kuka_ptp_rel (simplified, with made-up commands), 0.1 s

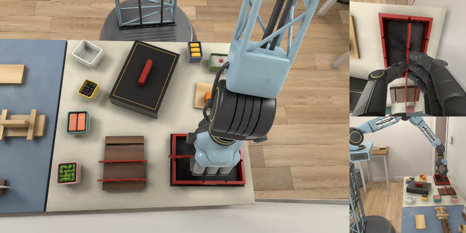R joints -18 68 -22 79 34 33 -9, 857 58 87, 10 -2 -100, 98 -15 10, 0, tips 0 -12 175, 30 9 178, 0 9 178, -30 9 178. Torso joints 710. Camera 939 -83 703, -31 12 -94, 16 98 7

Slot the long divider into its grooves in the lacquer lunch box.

PTP_REL {A1 -0.63, A2 0.74, A3 -0.83, A4 -0.67, A5 1.07, A6 0.53, A7 -0.22}
